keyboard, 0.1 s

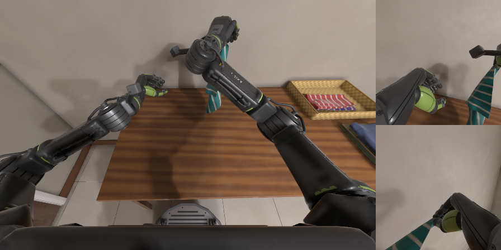R 132 199 549, 50 57 65, 15 -80 58, 0, tips 13 38 125, 20 48 125, 3 47 125, -13 47 122, -28 49 109. L -96 319 436, 70 47 54, 41 36 -84, 24, tips 15 -27 124, 21 -66 126, 4 -67 126, -12 -67 122, -27 -69 109. Base. Head 0 52. Camera 1355, 0 79 61, 100 0 0

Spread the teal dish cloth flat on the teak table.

R> d2 w1 e1 l1 L> d2 f4 s1 q1 l2
